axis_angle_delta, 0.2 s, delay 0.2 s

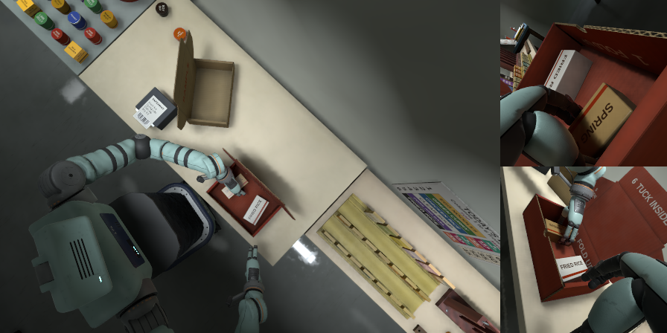R 366 -306 927, 6 7 -100, 64 77 9, 76, tips 13 -5 104, 18 84 106, 4 84 106. L 468 -52 805, 14 2 -99, -10 99 0, 44, tips 13 -11 105, 18 -67 105, 3 -68 105. Base. Camera 507 -105 2084, 4 6 -100, 82 -57 0

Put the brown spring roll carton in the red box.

right position: 0.0 0.0 0.0; gripper: 7.6; thumb: 0.0 0.0 0.0; index: 0.0 0.0 0.0; middle: 0.0 0.0 0.0
left position: 0.0 0.1 2.6; rotation: -0.20 0.91 -0.35 0.1; gripper: 5.0; thumb: 0.0 0.3 0.0; index: 0.0 -0.3 0.0; middle: 0.0 -0.4 0.0
base: 0.0 0.0 0.0
